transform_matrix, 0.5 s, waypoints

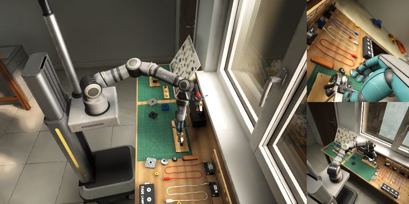R 498 -269 149, 0 0 -100, -54 -84 0, 27, tips 13 19 104, 20 59 105, 5 59 105. Base. Camera 264 -956 998, 10 72 -68, 98 -19 -5
matrix: 0.844 -0.536 0.002 0.498 -0.536 -0.844 -0.003 -0.269 0.003 0.001 -1.000 0.149; gripper: 0.027; thumb: 0.013 0.019 0.104; index: 0.020 0.059 0.105; middle: 0.005 0.059 0.105
base: 0.000 0.000 0.000

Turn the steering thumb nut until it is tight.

matrix: 0.933 -0.361 0.004 0.498 -0.361 -0.933 -0.002 -0.269 0.004 0.001 -1.000 0.158; thumb: 0.013 0.020 0.104
